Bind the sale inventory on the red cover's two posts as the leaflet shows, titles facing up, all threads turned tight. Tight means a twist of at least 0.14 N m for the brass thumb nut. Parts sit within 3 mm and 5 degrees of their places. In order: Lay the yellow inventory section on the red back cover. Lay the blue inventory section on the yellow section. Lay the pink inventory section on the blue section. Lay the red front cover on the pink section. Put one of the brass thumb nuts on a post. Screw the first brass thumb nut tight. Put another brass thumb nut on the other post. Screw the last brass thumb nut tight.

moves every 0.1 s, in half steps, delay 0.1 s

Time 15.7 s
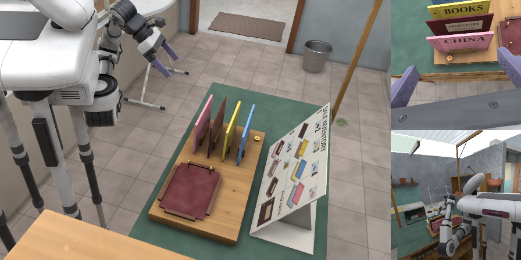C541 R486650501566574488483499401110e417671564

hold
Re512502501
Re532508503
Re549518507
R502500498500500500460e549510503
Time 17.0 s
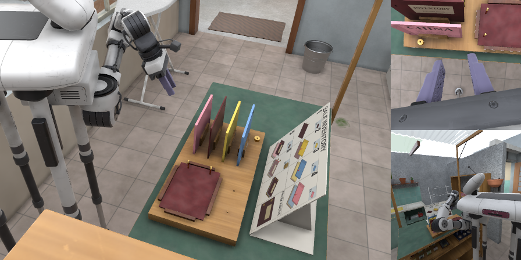C541 R487658473541591497498498400033e435642556

R503526377500482540500e667442404
R503522377500482542500e672470392
R503518375501482544500e673500380
R501516375501482544500e664528370
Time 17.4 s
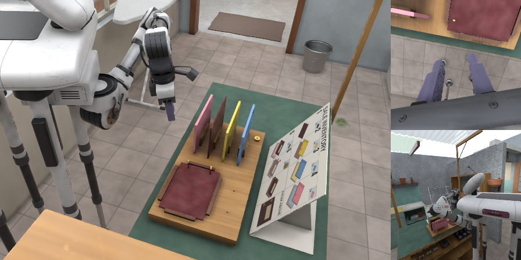C541 R488663448512599502511501401033e468628536

R501512375501480544500e651552364
R501510373501480546500e628564362
R503506373501480548500e597556365
R501500373501480548500e564538377
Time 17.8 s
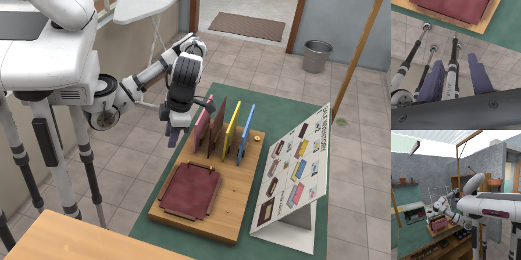C541 R488666422478597504524509403033e499637508

R501492373501478550500e550540380
R503488373501478552500e546560377
R505484371500478554500e534560382
R505478371500476554500e519550389
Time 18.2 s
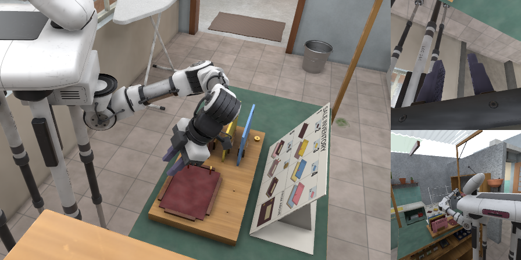C541 R489664395444583501532522408033e511647482

R505468373500474556500e509544391
R507460375500474558500e503564389
R509452374500472560500e496586382
R511448376500472562500e485590377
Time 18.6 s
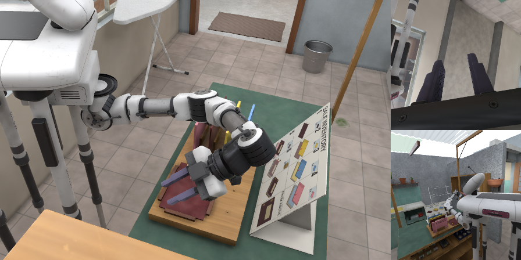C541 R490658369417554489536539415033e513658457

R514440382500472562500e472576386
R515432388500472562500e464556401
R517426394501472564500e459546412
R522420397501470564500e458536422
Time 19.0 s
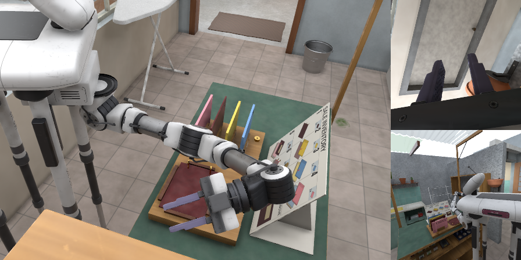C541 R492646344405515473530556423033e507673433

R524414401503470564500e459528434
R525406409501470564500
R527398415501470564500e469524457
R532398420501470564500
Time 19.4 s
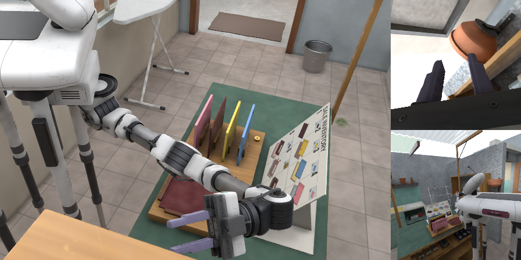C541 R495629324414475455516569430033e498678419

R533390426501470564500
R533384434501468564500
R536380442501468564500
R539378448501470564500
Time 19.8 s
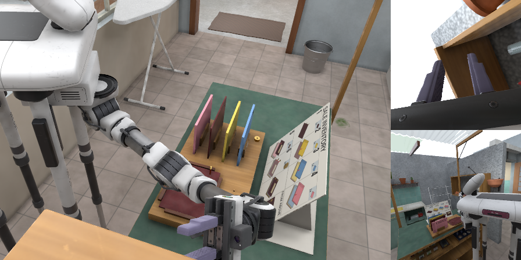C541 R499607308443444440497575434033e492682412

R537374454500470562500
R534372462502470562500
R533370470502470560500
R534370476500470558500
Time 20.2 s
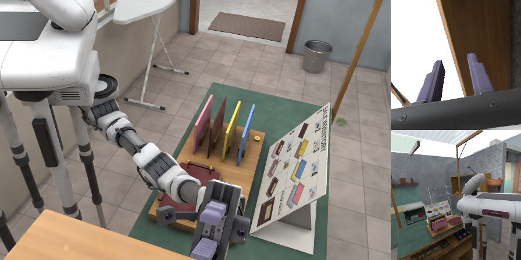C541 R505583297483430430477571434033e485677405

R534374482500472556500
R531386489501474552500
R526418497502482536500
R520452502500488520500
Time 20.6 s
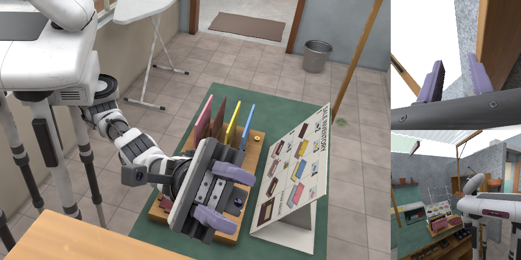C541 R510560291521432429464562430033e472656400

R529470509499490514500
R514480501501492510500
R500488496501496506500e477458508
R493498493e483472508
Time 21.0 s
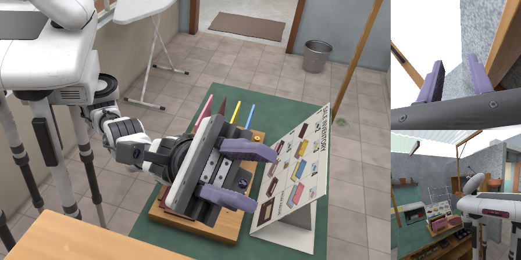C541 R512554292530435430463559428033e463643400

R494500499e493488507
Re500500502
hold
hold
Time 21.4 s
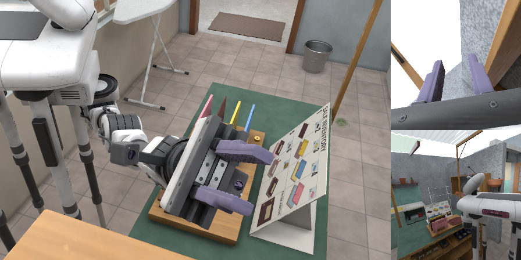C541 R512554291530435431462558428033e460640402

hold
hold
R502498502500500504500
R502496504499500508500
R503494508495500513500
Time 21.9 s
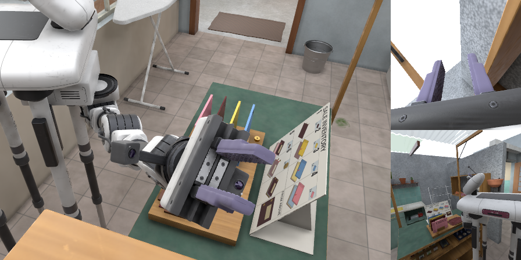C541 R512554291532435431461558428033e460640401

R509496513494498517500
R518498520492496523500e482522482
R531504529489494529500
R544512540486492536500
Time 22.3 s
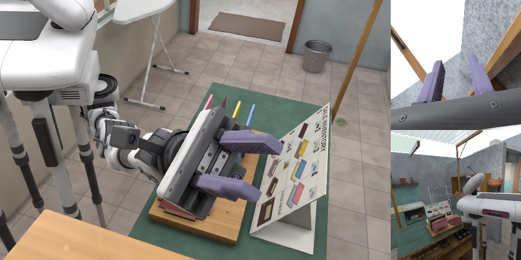C541 R514553294541437434455549425033e458643399

R562526552484488542500
R581548564481482548500e467538473
R597574580477474555500e459544474
R608608595476468559500e455546470
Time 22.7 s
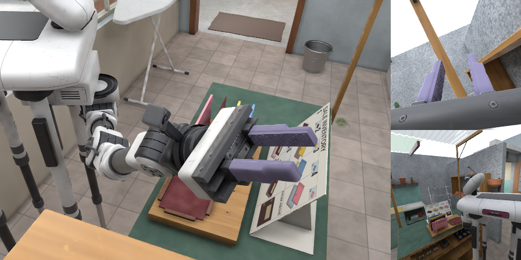C541 R529560305565447446451524416033e452649394

R612642613474462563500e453550473
R610676629475454565500e451548475
R595704645475446565500e450550479
R573726659478438563500e448552483
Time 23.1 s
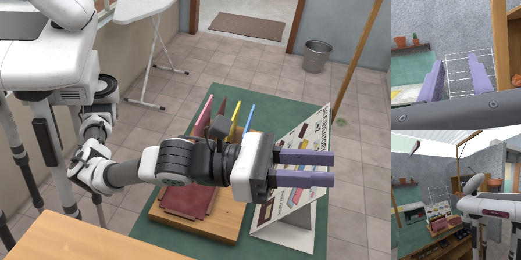C541 R552591329594476476473491404033e442659388

R542740673482430556500e446554485
R509740682487424550500e447554489
R475726688494420541500e447550493
R445704687502420534500e453546495
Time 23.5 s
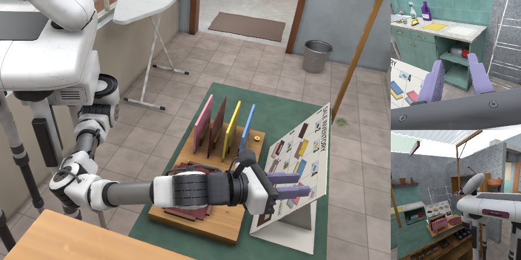C541 R559639365596512525527479406033e431670385

R420672679508422523500
R403638667516426514500e454544501
R397610647521432508500e456522503
R396576625524440504500e460516504
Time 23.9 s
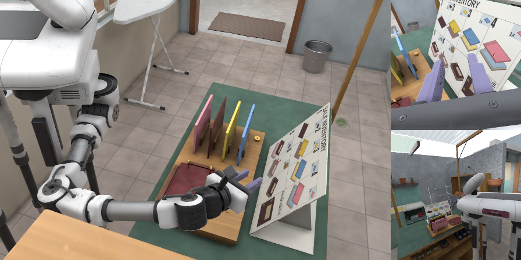C541 R543673401568520570573492432033e420682385

R404550604526450497500e468532505
R416532583526458495500e476524504
R430520564522468496500e482520504
R448510544518476496500e486516503
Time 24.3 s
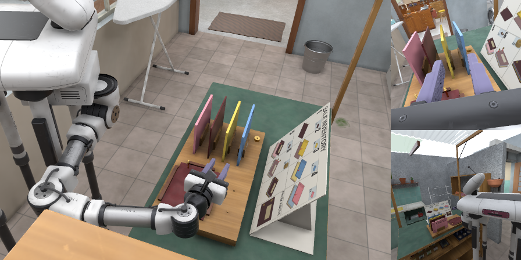C541 R525683422541504591591499459033e413687386

R466502526512486497500e490512503
R485502512506492499500e500502500
Re502500500
hold
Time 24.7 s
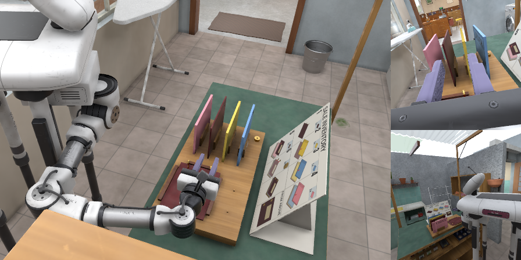C541 R519684427533497594595500467033e410689387

hold
R500502502
R505504510
R510506521
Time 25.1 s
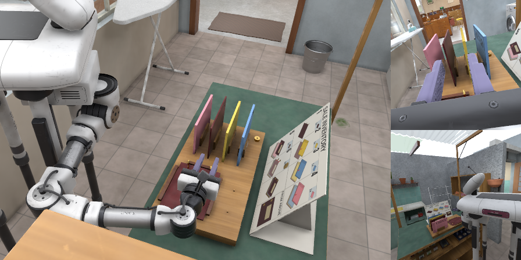C541 R519684427532497595595500468033e411689387

R520512540
R530520557
R535524571e530510497
R536526573e532508497
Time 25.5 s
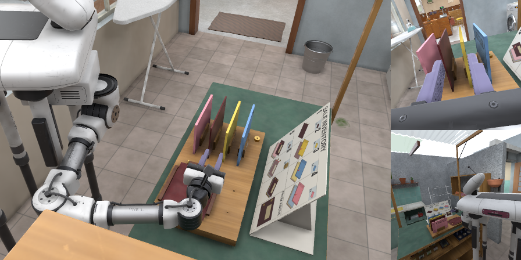C541 R524687437532497595595500468033e414692386

R535524571498500498500
R533522565
R525516550
R515510533
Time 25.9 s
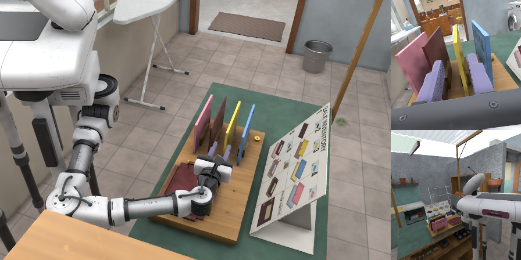C541 R531692451532498595595499468033e421694386

R507504513500502500500
R502502504
hold
hold
R501500510
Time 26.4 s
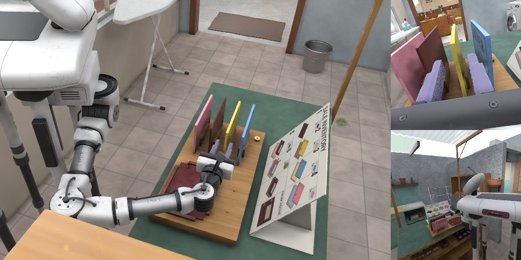C541 R533692454533498595595499467033e424695386

R504500522500500500490
R510500539
R515500553e526494499
R518500560
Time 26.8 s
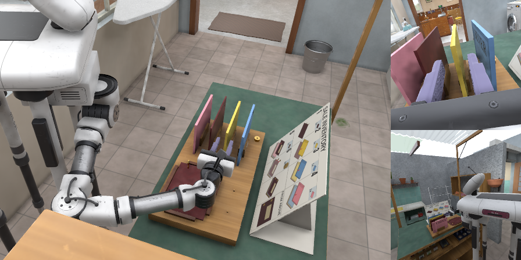C541 R534692458533498595595499467033e426696386

R518500558
R515502545
R509500529
R503500514
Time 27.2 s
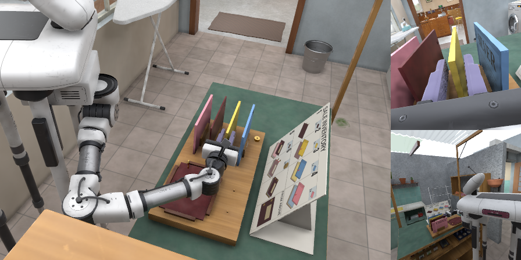C541 R537693469532498595595499468023e432695386

hold
hold
R500500498500500500476
hold
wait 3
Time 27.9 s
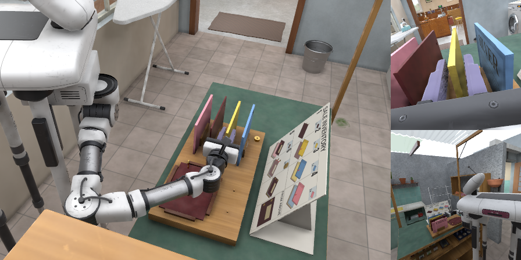C541 R538692471533498595595499467023e433696386

hold
hold
hold
R500490496
R497478490
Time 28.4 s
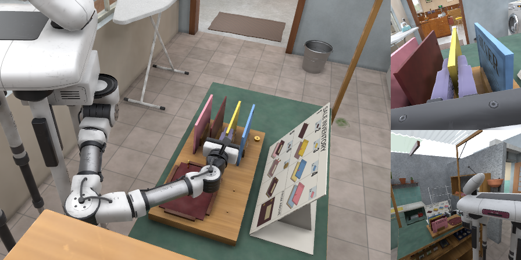C541 R538692471532498595595499468008e433696386

R494460479500500500500
R489448467
R483446450e471468495
R477454434
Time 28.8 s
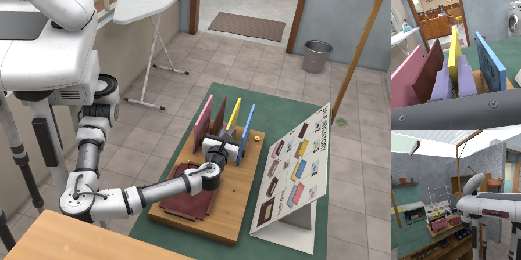C541 R536684466532498595595500468008e431691385

R471470413
R467484393e450498501
R464494383e454500503
R462496381e460500504
